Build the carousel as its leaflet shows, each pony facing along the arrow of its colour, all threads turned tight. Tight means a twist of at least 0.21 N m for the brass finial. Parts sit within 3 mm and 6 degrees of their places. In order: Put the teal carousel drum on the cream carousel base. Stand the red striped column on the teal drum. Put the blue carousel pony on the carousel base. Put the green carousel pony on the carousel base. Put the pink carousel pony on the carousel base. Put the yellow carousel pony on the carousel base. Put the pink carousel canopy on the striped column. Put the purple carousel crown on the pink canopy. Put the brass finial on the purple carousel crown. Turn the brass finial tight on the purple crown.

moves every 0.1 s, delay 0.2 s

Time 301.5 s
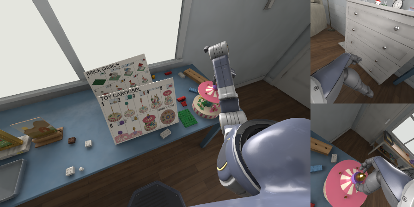C551 R594615386500600500594500534042t515518624i524576625m507575625r490540566l479539559e579605310 L398709192424564510513500599096t515512623i521394624m504394625r487393622l472396602e431616175 E478550

R500498499t500499500i500501500m500502500
R500493498t500490500i500509500m500510500
R500485497t500486500i500514500m500514500
R499476495501500501500
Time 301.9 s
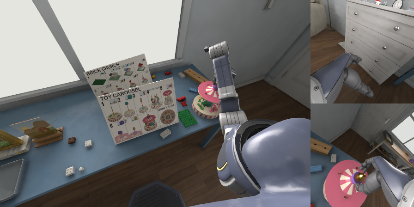C551 R594614386500600500594500533047t515516624i524578625m507578626r490540566l479539559e579605311 L398709192424564510513500599096t515512623i521394624m504394625r487393622l472396602e431616175 E478550

R498471493502500501500t500494500i500506500
R497477488504500501500
R496486485505500502500
R495491484505500502500
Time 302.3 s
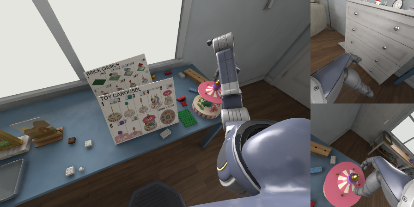C551 R593604383499600504594500533070t515504624i524589625m507589625r490540566l479539559e580602312 L399709192424564510513500599096t515512623i521394624m504394625r487393622l472396602e431616175 E478550

R494490485506500502500e493511495
R493490484506500502500e469519501
R490490474509500503500e452527499
R487491462512500505500e450530492
